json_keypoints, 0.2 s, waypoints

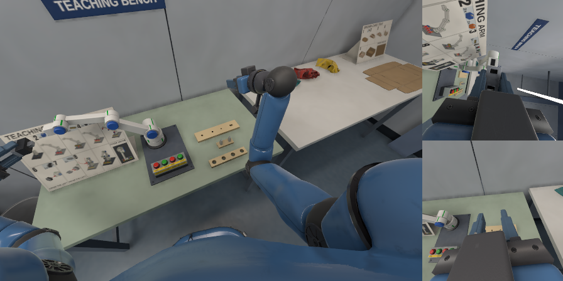R 603 -200 1188, 85 24 -47, 30 -95 6, 36. L 511 588 1080, 76 -65 0, -1 0 100, 30. Base. Camera 103 -13 1507, 59 -11 -80, -19 -98 0
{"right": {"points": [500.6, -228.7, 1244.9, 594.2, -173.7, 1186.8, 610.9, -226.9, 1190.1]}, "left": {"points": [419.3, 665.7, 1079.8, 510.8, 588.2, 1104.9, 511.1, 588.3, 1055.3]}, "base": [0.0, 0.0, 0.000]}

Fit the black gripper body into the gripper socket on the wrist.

{"right": {"points": [500.6, -229.9, 1244.8, 594.2, -174.8, 1186.6, 610.9, -228.0, 1190.0]}, "left": {"points": [419.2, 664.7, 1080.5, 510.9, 587.3, 1091.3, 511.0, 587.4, 1070.2]}, "base": [-4.4, 30.1, -0.042]}
